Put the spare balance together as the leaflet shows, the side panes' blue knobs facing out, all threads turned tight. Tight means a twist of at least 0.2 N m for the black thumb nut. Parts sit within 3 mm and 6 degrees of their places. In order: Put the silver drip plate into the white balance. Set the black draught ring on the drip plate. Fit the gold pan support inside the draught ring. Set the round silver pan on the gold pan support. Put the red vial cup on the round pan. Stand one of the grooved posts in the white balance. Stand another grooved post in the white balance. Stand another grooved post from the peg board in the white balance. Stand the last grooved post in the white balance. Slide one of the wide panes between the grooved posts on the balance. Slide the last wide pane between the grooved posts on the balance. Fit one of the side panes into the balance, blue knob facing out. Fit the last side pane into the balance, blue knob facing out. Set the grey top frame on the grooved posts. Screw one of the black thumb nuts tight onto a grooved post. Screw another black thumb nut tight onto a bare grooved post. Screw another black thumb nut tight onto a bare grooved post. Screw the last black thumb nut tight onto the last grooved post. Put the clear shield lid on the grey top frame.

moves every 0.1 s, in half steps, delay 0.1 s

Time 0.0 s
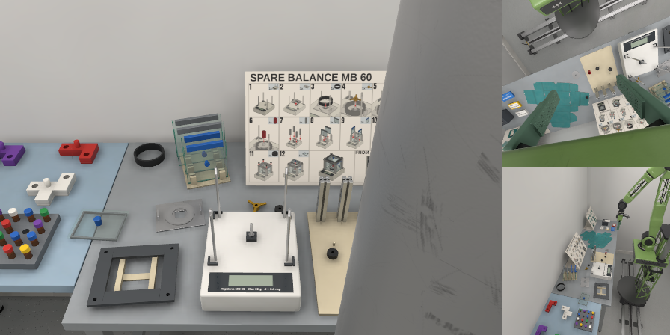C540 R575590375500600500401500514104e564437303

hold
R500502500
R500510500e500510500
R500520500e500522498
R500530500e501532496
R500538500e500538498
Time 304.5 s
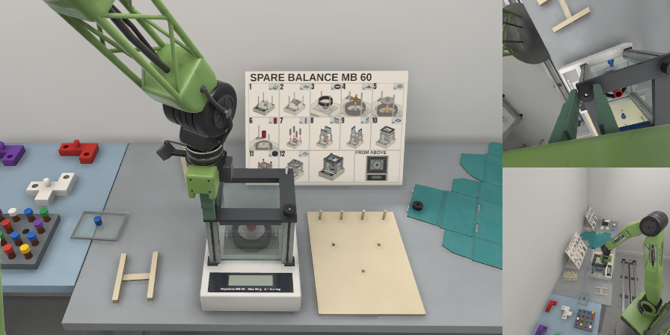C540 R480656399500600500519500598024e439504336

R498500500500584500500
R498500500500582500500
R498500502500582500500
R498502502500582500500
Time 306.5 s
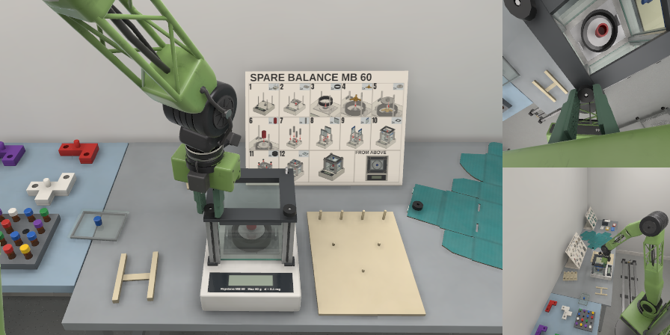C540 R480656399500600500595500468024e439504336

R500500502500466500500
R500500502500444500500
R500502500500426500500
R500500500500418500500
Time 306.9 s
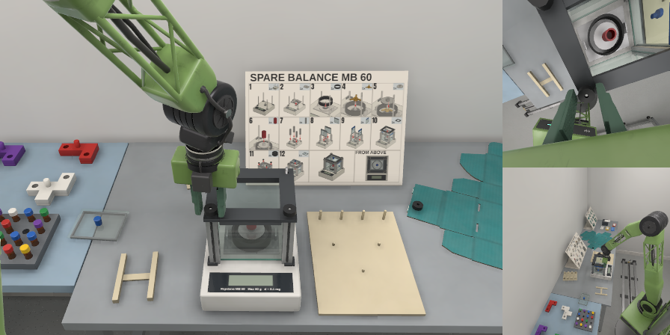C540 R480656399500600500600500499033e439504337

R500500500500418500500
R500500500500418500500
R500500500500416500500
R500500500500416500500
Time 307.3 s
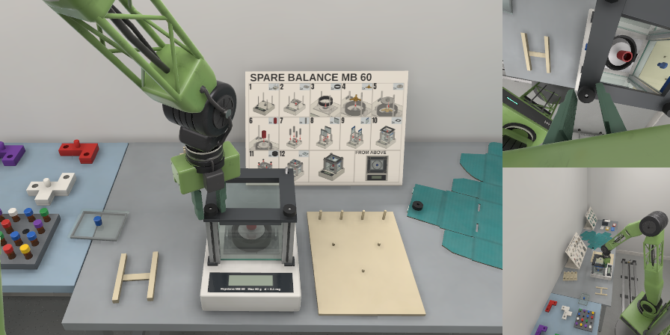C540 R480656399500600500587500550033e439504337

R500500500500416500500
R500500500500416500500
R500500500500418500500
R500500500500418500500
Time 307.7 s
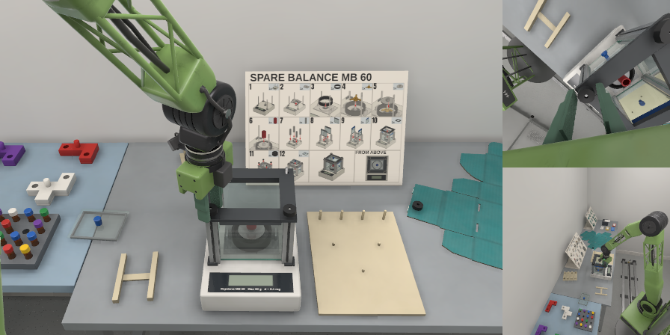C540 R480656399500600500534500594033e439504337

R500500500500416500500
R500500500500416500500
R500500500500416500500
R500500500500418500500
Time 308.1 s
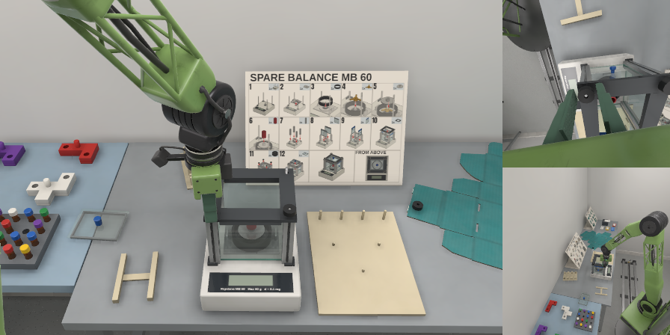C540 R480656399500600500481500598033e439504337

R500500500500418502500
R500500500500416500500
R500500500500416500500
R498500500500416500500
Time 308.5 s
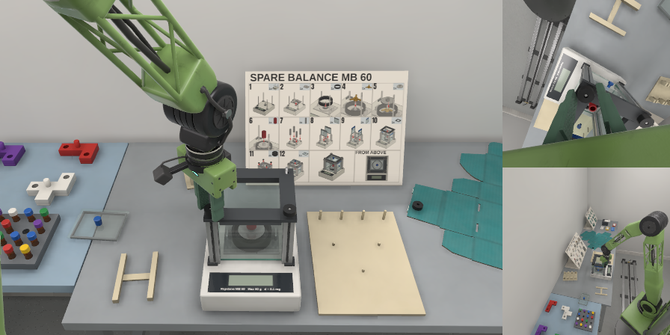C540 R480656399500600500428500569033e439504337

R500500500500416500500
R500500500500418500500
R500500500500418500500
R500500500500416500500
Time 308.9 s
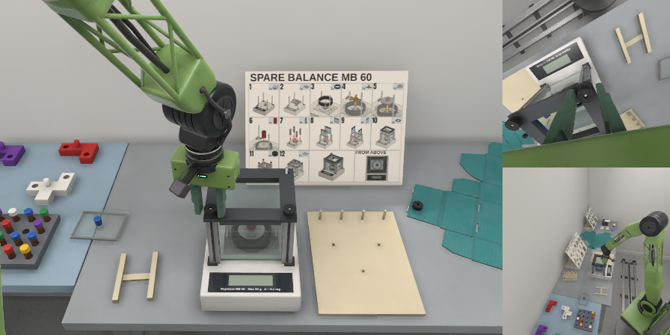C540 R480656399500600500401500514033e439504336

R500500500500416500500
R500500500500416500500
R500502500500418500500
R500500500500418500500
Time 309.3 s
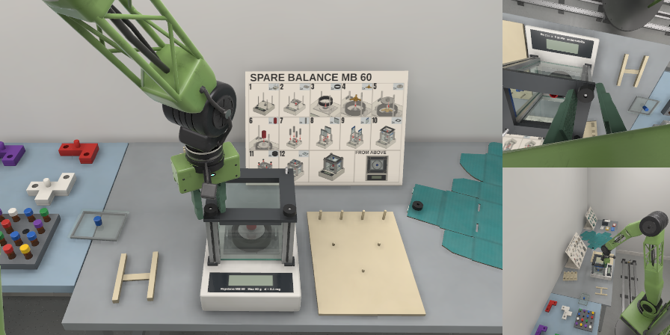C540 R480656399500600500415500447033e439504337

R500500500500416500500
R500500500500416500500
R500500500500416500500
R500500500500416500500
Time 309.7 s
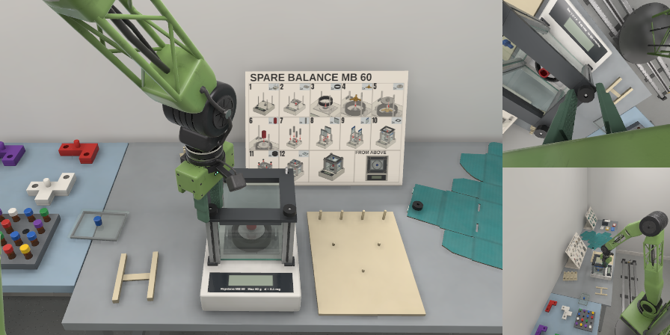C540 R480656399500600500461500408033e439504337

R500500500500418500500
R500500500500418500500
R500500500500416500500
R500500500502416500500
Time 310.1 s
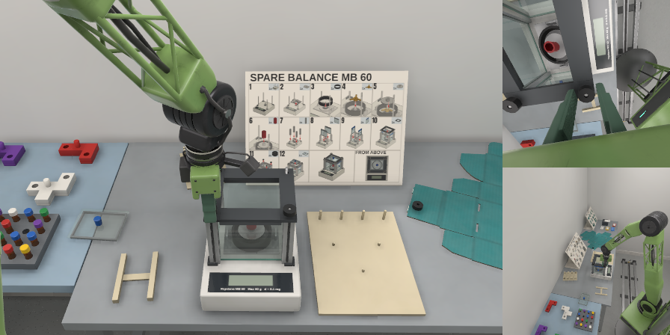C540 R480656399500600500514500401033e439504337

R500500500502418500500
R500500498500438500500
R500500500500470500500
hold
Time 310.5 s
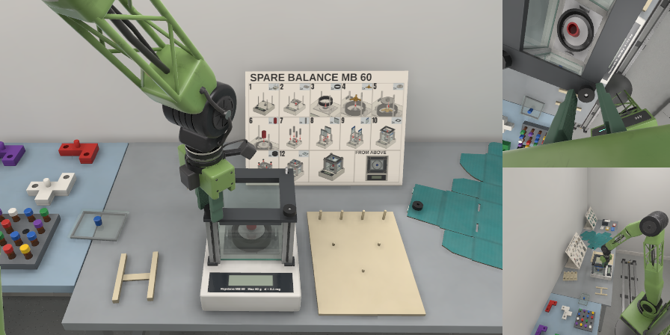C540 R480656399500600500566500425033e439504336

R500500500500500500483
hold
R500500500
hold
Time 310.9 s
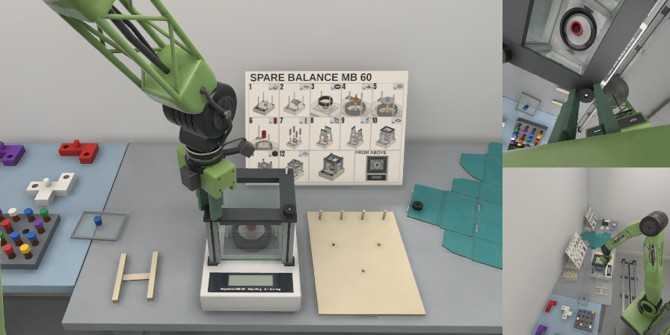C540 R480656399500600500567500426025e439504337

hold
R500500500500522500500
R500500500500554500500
R500500500500576500500
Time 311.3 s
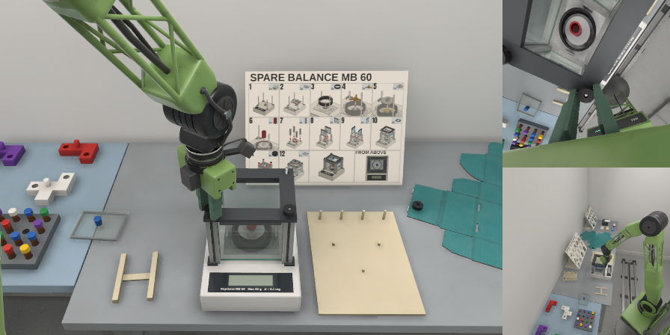C540 R480656399500600500562500422024e439504337

R500500500500582500490
R500500500500582500500
R500500500500582500500
R500500500500582500500
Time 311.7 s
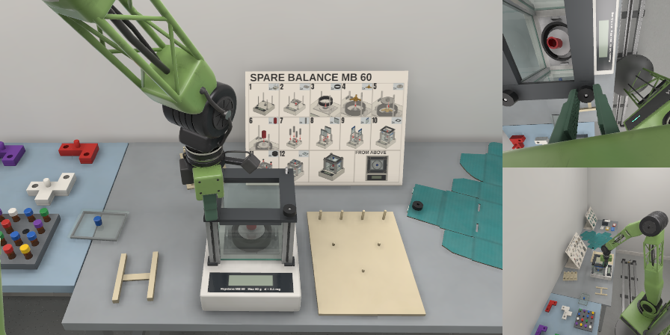C540 R480656399500600500502500400024e439504337

R500500500500582500500
R500500500500584500500
R500500500500584500500
R500500500500582500500
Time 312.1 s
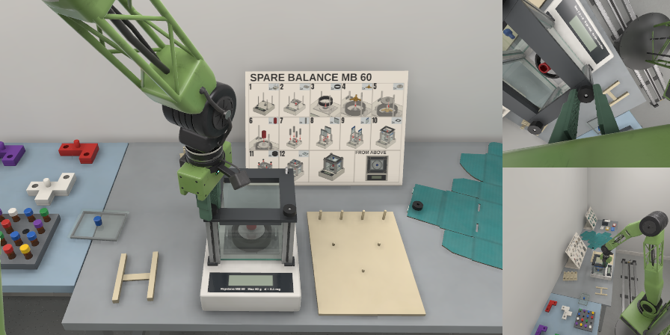C540 R480656399500600500450500413024e439504337

R500500498500582500500
R500500498500582500500
R498500498500582502500
R498500498500582502500
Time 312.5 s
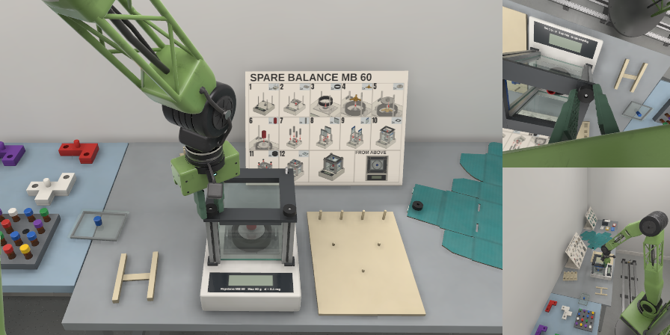C540 R480656399500600500407500464024e439504337

R498500498500582500500
R498500498500582502500
R498500498500584502500
R498500498500584500500
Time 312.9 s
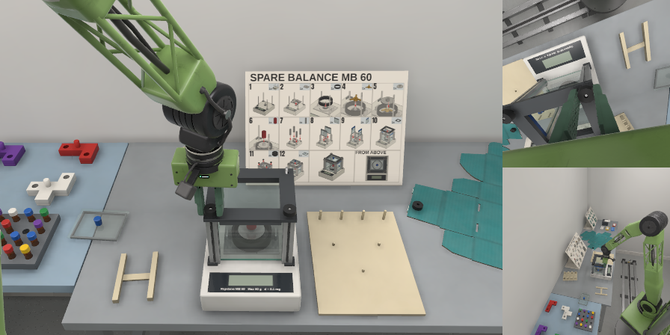C540 R480656399500600500403500524024e439504337

R498500498500582502500
R498500498500582502500
R498500500500582500500
R498500500500582500500
